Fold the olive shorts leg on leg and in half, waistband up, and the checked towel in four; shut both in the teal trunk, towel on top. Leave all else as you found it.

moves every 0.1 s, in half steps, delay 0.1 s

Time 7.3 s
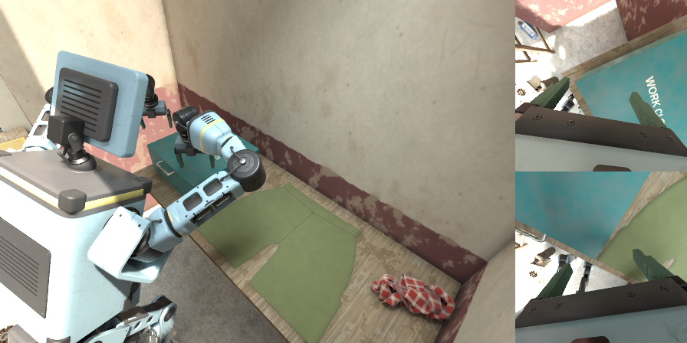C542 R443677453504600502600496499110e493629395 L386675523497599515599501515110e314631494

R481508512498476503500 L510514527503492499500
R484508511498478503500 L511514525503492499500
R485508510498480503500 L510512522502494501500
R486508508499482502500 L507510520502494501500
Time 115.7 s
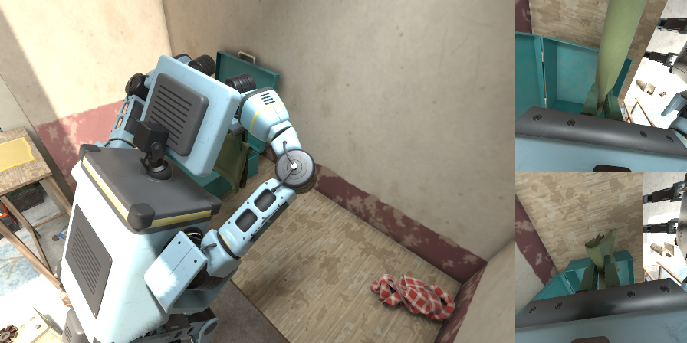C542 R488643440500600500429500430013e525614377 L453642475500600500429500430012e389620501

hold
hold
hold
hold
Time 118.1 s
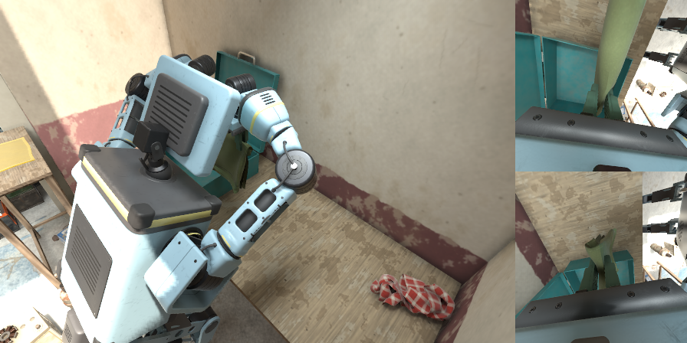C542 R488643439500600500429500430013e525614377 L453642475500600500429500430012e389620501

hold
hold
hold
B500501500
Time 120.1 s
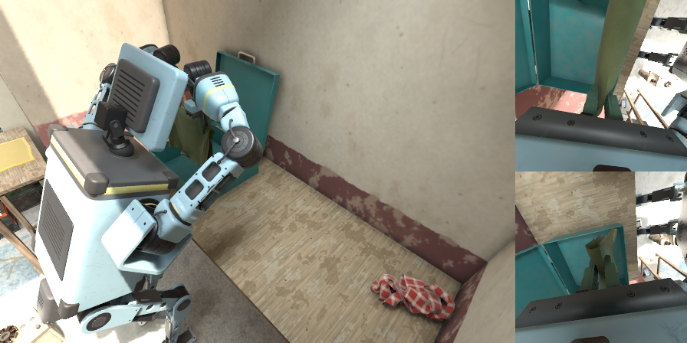C542 R452643465500600500429500430013e489614402 L417642500500600500429500430012e353620526

B496525500
B496521500
B497516500
B498512500
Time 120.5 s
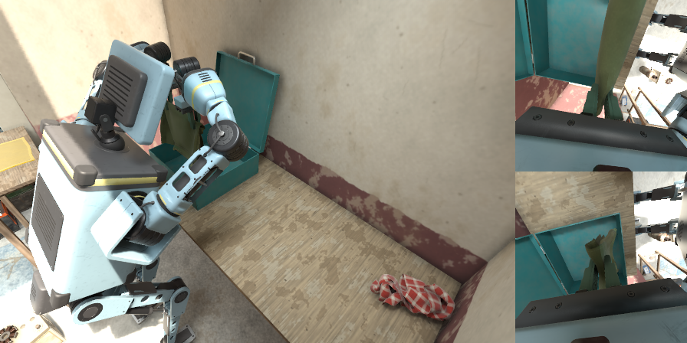C542 R443643471500600500429500430013e479614409 L408642506500600500429500430012e344620532

B499507500
hold
L501500498500500500500
hold
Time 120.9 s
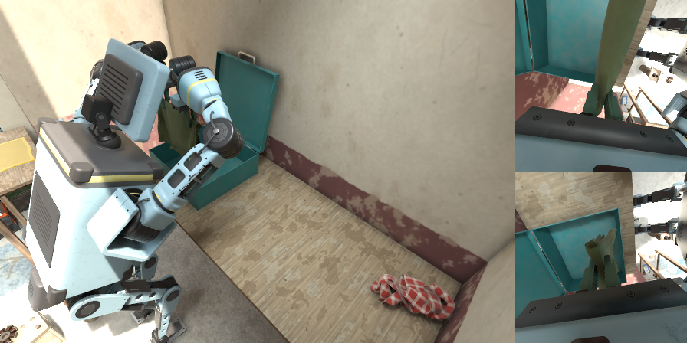C542 R439643474500600500429500430013e477614411 L405642509500600500429500430012e341620534

hold
hold
hold
hold
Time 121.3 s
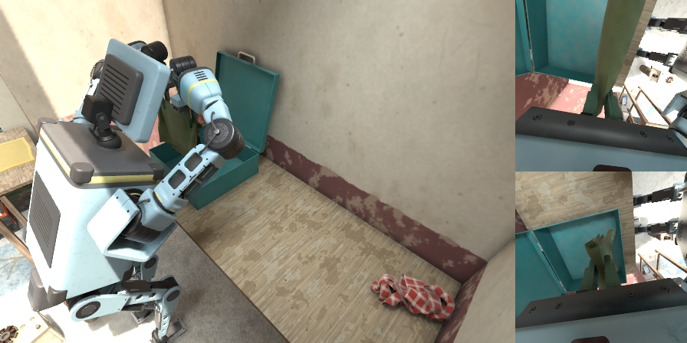C542 R440643474500600500429500430013e477614411 L405642509500600500429500430012e341620534

R494516494 L491516495
R486534489 L483532493
R484542488 L482540492
R487542487 L483542493
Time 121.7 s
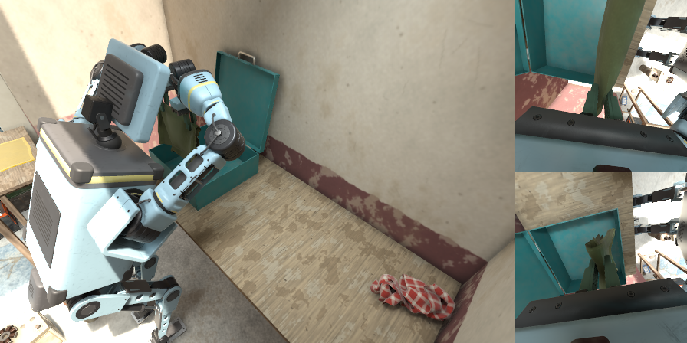C542 R438647472500600500429500430013e478615411 L403645508500600500429500430012e339622536

R488546488 L486544492
R490548489 L486546492
R492548490498500499500 L488550493500500500500e483518509
R493550491 L490550494
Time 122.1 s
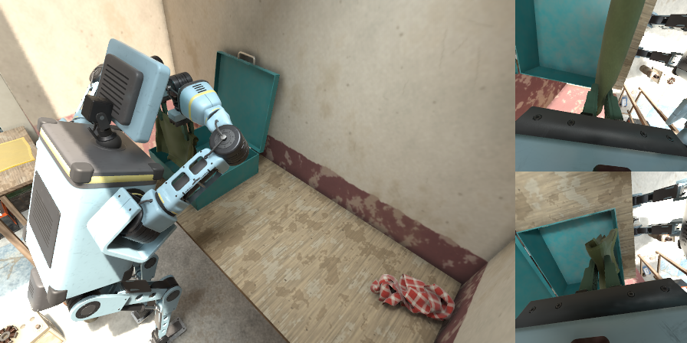C542 R435657470500600500429500430013e481620410 L400655506500600500429500430012e336627538

R493554491 L490552494
R495556492e514520496 L491556495
R495558492e512522500 L493558496
R497556494e511522502 L493556496
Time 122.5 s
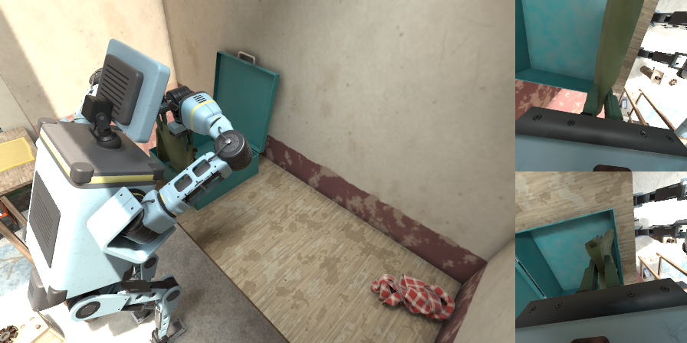C542 R434667469500600500429500430013e483624411 L399665504500600500429500430012e334632540

R500536496 L496536500
hold
hold
R501498498
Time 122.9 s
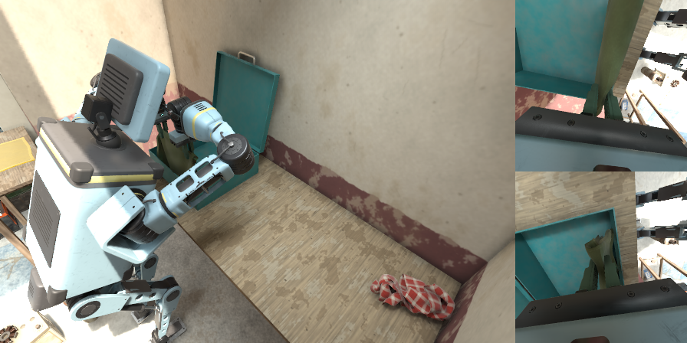C542 R433677468500600500429500430013e485628411 L398675503500600500429500430012e333635541

hold
hold
hold
hold
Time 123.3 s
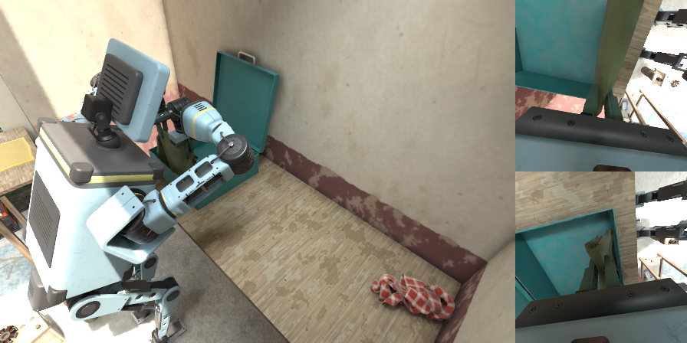C542 R433677468500600500429500430013e485628411 L398675503500600500429500430012e333635541

hold
hold
hold
hold
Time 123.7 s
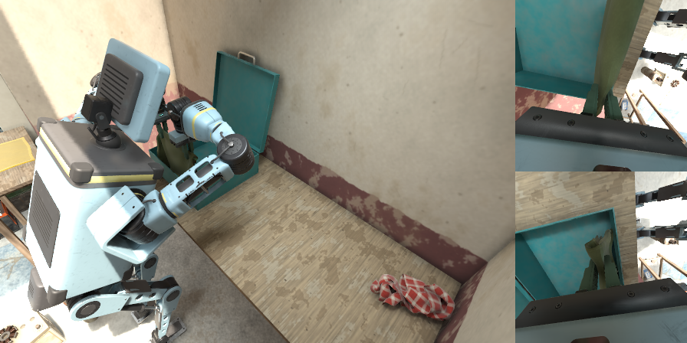C542 R433677468500600500429500430013e485627411 L398675503500600500429500430012e333635541

hold
hold
hold
hold
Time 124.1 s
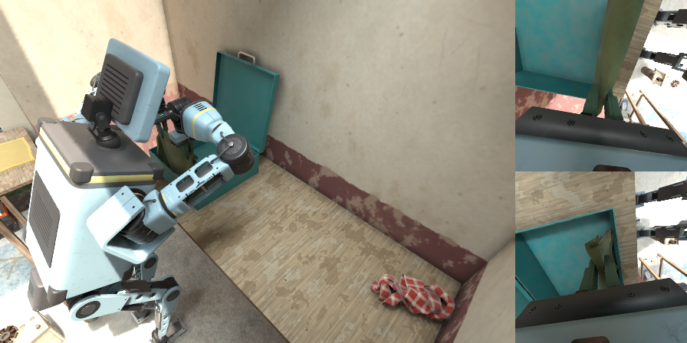C542 R433677468500600500429500430013e485627411 L398675503500600500429500430012e333635541

hold
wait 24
R509504505 L505506508
R516512512 L511514513
R520518517 L516518516
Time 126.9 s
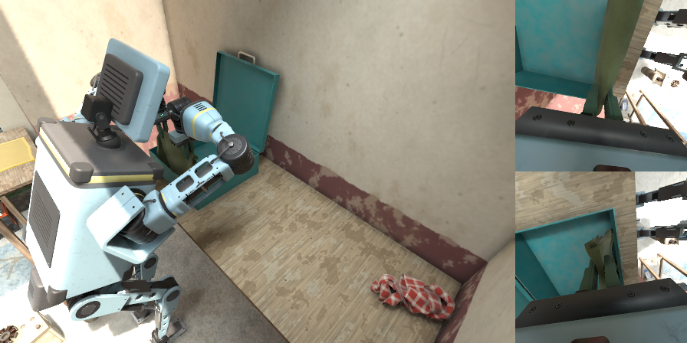C542 R433677468500600500429500430013e485628411 L398675504500600500429500430012e333635541

R520522517 L518522520
R524528519 L520528521
R526534522500500500500 L522534525499502502500
R530542525497500501500 L528542528
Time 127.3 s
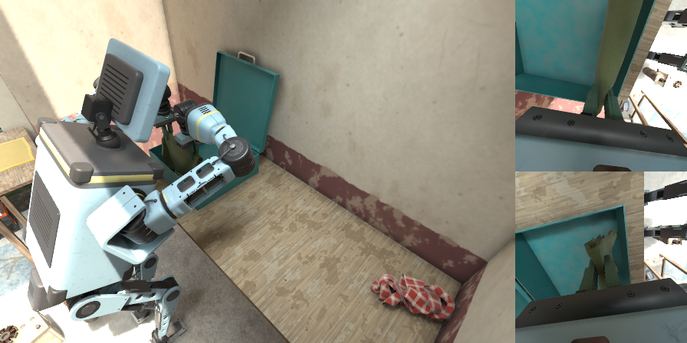C542 R437682472500600500429500430013e486631412 L402680508500600500429500430012e335639542

R533546527497500501500 L529546529499500502500
R532546528497500501500 L529548529498498503500e518516501
R530546527496500502500 L529548529
R530544525 L527544530501500503500
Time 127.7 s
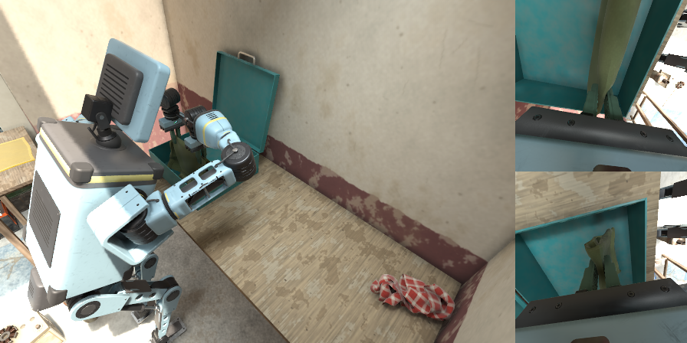C542 R443692478498600498429497430013e486638415 L408690513498600497429497430012e338643543

R530542525499500502500 L526540527499500502500
R528538523499500502500 L524540526498500503500
R528538523497500501500 L524540526
R528538523497500501500 L526538527499500502500
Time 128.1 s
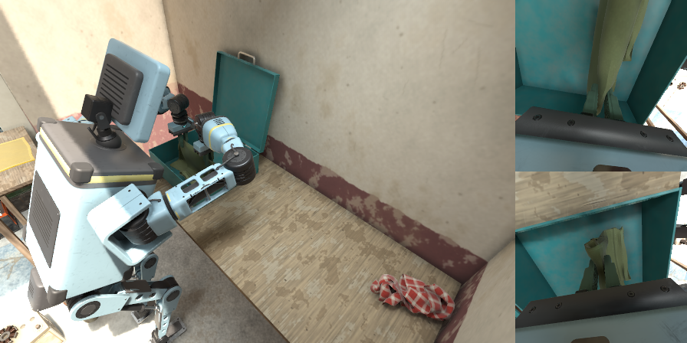C542 R449701483496600497429495430013e486644417 L414699519496600496429495430012e342648543

R528536523497500501500 L526536527498500503500
R530536525496500502500 L526536527
R530536525 L526538527498500503500
R530538527498500503500 L528538528498500503500
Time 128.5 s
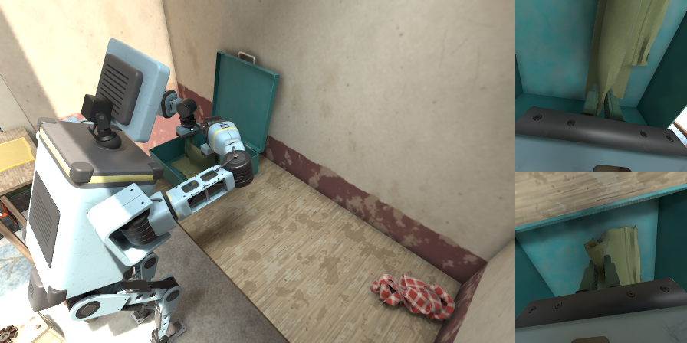C542 R453708488495600495429493430013e485650420 L419706524495600494429492430012e347652542

R532538528496500502500 L529540529498500503500
R534538529496500502500 L531540530498500503500
R534536529496500502500 L532538533497500505500e535514488
R533534527496500502500 L529534529e535512488
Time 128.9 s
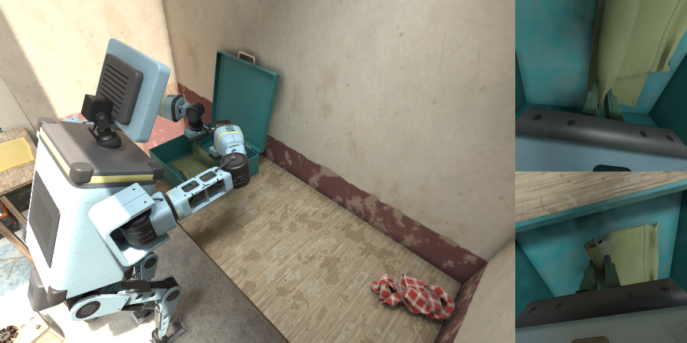C542 R461717495492599492429489431013e482655425 L426716531492599492429489430012e354657541

R528530523 L523530523499500502500e527514490
R522526518 L518526520e526514492
R518520513500500500500 L516522516
R514518511 L512520512
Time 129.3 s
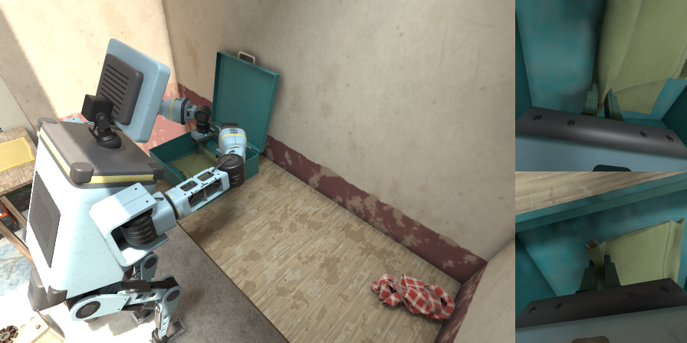C542 R466724500490599490429486431013e478660429 L431722536491599490429486431012e360660539

R511516509 L508516510
R507510504
L499506502501500503500
hold
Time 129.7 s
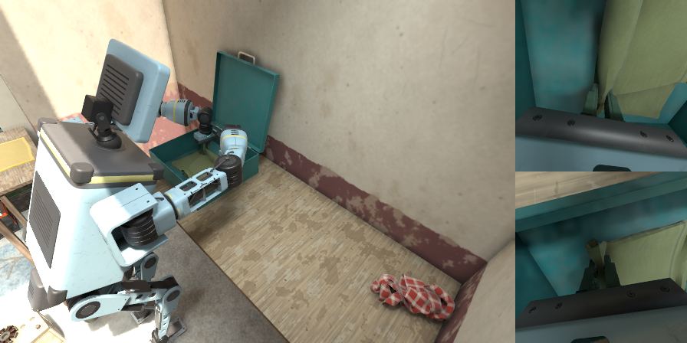C542 R468727502490599490429486431013e476662431 L433725538491599490429487431013e362661538

hold
hold
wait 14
R502500501501500498525 L499504502501500498525
R503498502502500497500 L500502504
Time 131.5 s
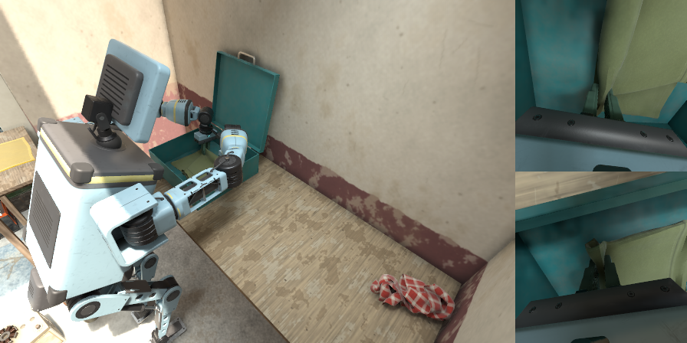C542 R468727502490599490429486431013e476662431 L434725538491599490429486431013e363661538

R503496502502500497500 L500500504504500498500
R502494504505500496500 L503494502506500494500
R502496504507500492500 L503494502507500492500
R504496505507498492500e506486494 L505494503507500492500
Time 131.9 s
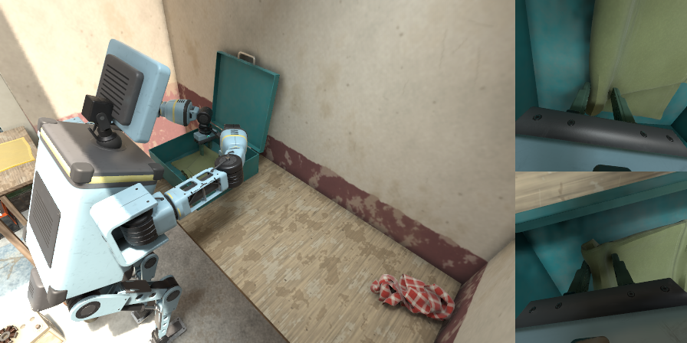C542 R469726503493599493429490431038e477661430 L434724539493600493429490430038e361661538

R508496510510500492500 L508496507510500492500
R513496513513500487500 L513496513513500487500
R519498516515500483500 L519498518515500483500
R522496522517500482500 L524498521516500481500
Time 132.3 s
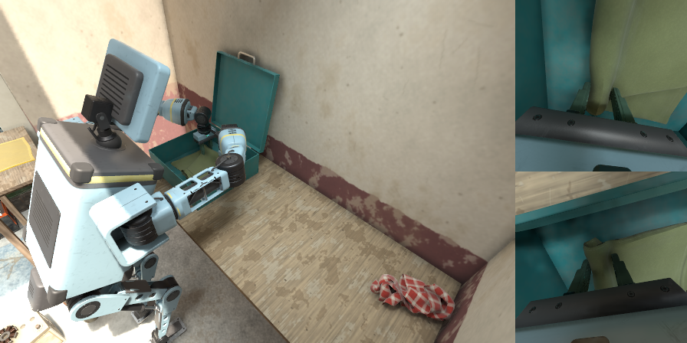C542 R471725505501600500429501430038e478658429 L436723541501600501429501430038e359660539

R525496524517500482500 L526498522517500482500
R525496524516500484500 L523498523516500484500
R519496518512500488500 L518496517512500488500e495492501
R512494512508500491500 L512494512508500491500
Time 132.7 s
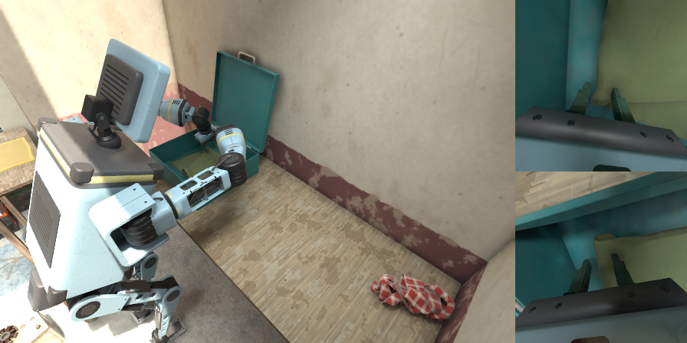C542 R476725510513598513430519431038e480657427 L441723546513598513430519431038e357660540

R504486505 L506484506
R501474498500500500500 L500474500500500500500
R496460495497500505500 L496458495495500504500
R492448493494500506500 L493448491494500506500
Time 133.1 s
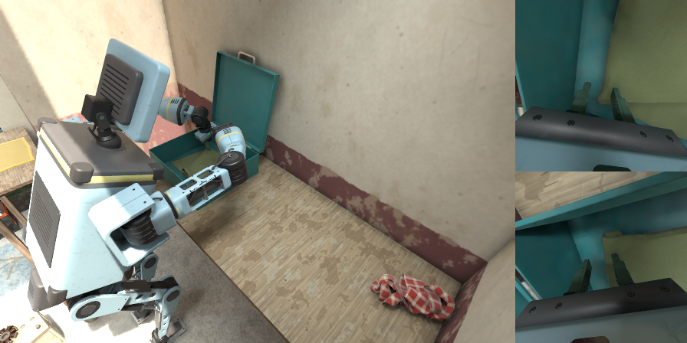C542 R477721511517597516431524432038e480655427 L442719547517597517431524432038e357658540

R489440491494500506500 L491442492494500506500
R487440490494500506500 L489440491494500506500
R487440487494500506500 L488438488496500507500e499466497
R484440484494500506500 L486440485496500507500e495462497
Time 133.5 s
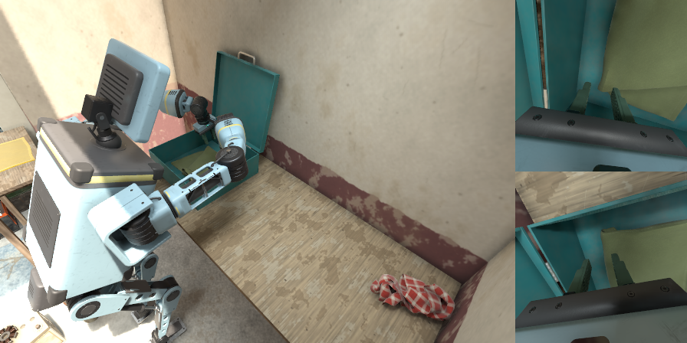C542 R475709509513598512430518431038e480649426 L440707545513598512430518431038e356653540

R479438481494500506500 L481438482494500506500
R476438479494500506500 L476438479494500506500
R471436474493500508500 L471436474493500508500
R472436472493500508500 L471436474493500508500
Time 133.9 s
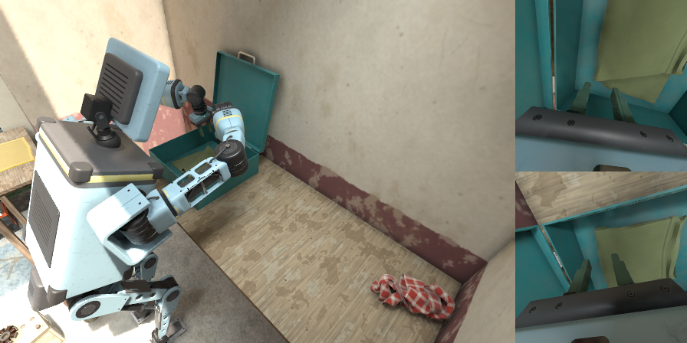C542 R472697506509599509429513431038e480642425 L437695542509599509429513431038e355645540

R482460480 L481460484
L494488494
L500500500499500502500
hold
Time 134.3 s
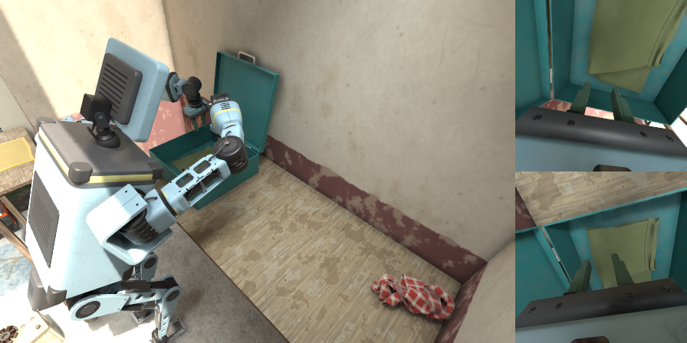C542 R467686501505600505429507430038e480637423 L432685537506600505429508430038e353642539

hold
L500500500
L502502501
hold
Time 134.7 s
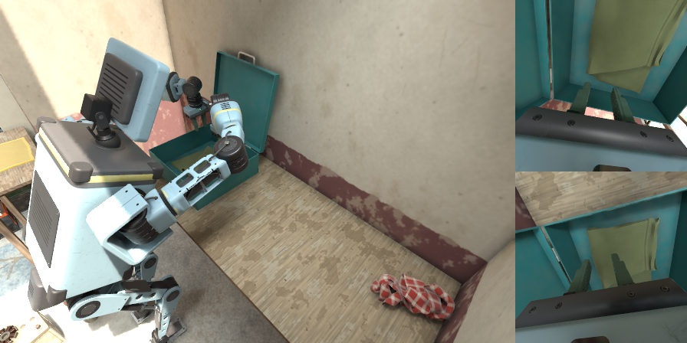C542 R467687501505600505429507430038e480637423 L432685537505600505429507430038e354642539

hold
hold
R518500481499486502504 L495500485500492500503
R537500461497472501508 L488500470500486500506
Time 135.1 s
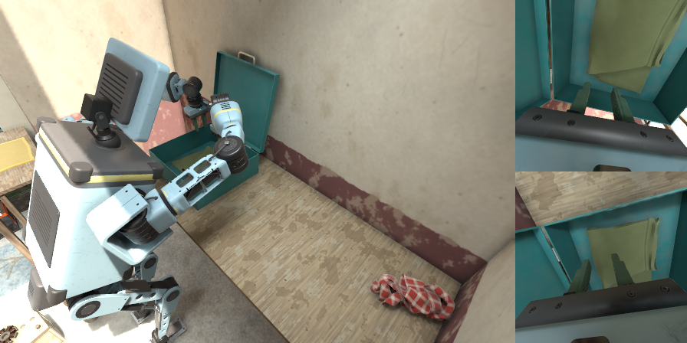C542 R467687501505600505430507429038e480637423 L432685537505600505429507430038e354642539

R547500451497468501500 L487498462499486502500e491488499
R546500450499468502511 L487496462497486501500e497486498
R546498450499466502500 L486496464497484501500e496494500
R545498452497468501514e526500453 L486496464499484502505
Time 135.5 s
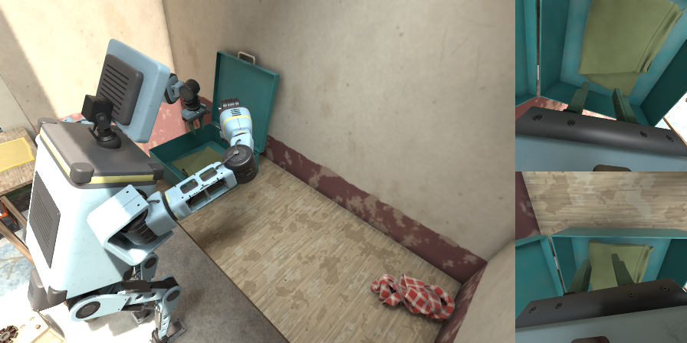C542 R478687490503600505449506414045e487639414 L429684529504600505438506422044e353640539

R546502453497468501500e523500453 L486500464499484502500
R547500451497468501503 L488500465497486501503
R547500449497470501500 L486500464497486501500
R547500449497470501503 L486498464499484502500
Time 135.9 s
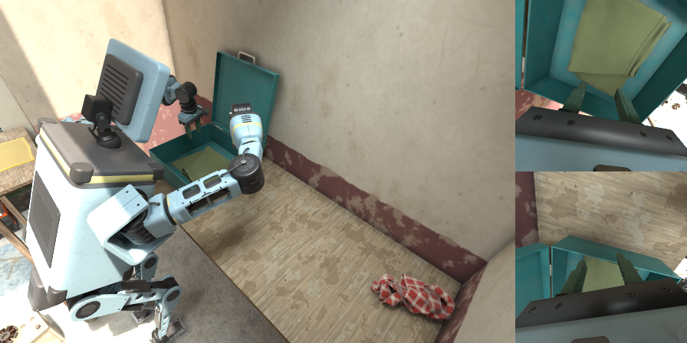C542 R488687480501600504471504404055e493639403 L427684521503600504447505415052e352639539

R548500450500470500500 L486498464499484502500
R550502451500470500500 L486498464497486501505
R550504451497470501500 L486498464497486501500
R551504449497470501505 L488498465499484502503
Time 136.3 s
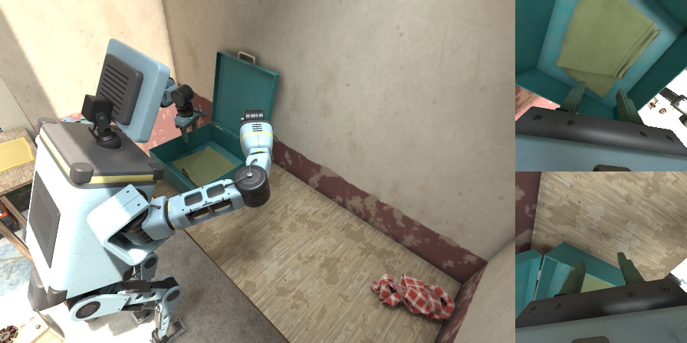C542 R499687469500600503494503400058e497641392 L424684513502600503457503410057e352638539

R553504450498470499500 L488498465499484502500
R553506450498470499500 L486498464498486499500
R553508450498470499500e506502459 L486498464498486499500e500486496
R554508448498470499504 L485498466497484501505
